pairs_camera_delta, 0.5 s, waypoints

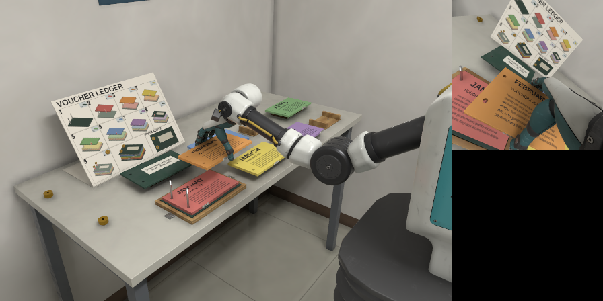R -37 3 1181, -2 89 45, -76 -30 58, 96, tips 15 -21 118, 21 115 119, 4 114 121, -12 115 118, -28 105 102. Base. Camera 651, -2 -89 -45

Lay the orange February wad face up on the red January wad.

position x=-1 y=-1 z=-1 thumb thumb_x=-1 thumb_y=+25 thumb_z=+6 index index_x=-1 index_y=-20 index_z=+6 middle middle_x=+0 middle_y=-10 middle_z=+2 ring ring_x=+1 ring_y=-5 ring_z=+2 little little_x=+0 little_y=+0 little_z=+0 | base forward=-27 left=+48 turn_left=+0.0
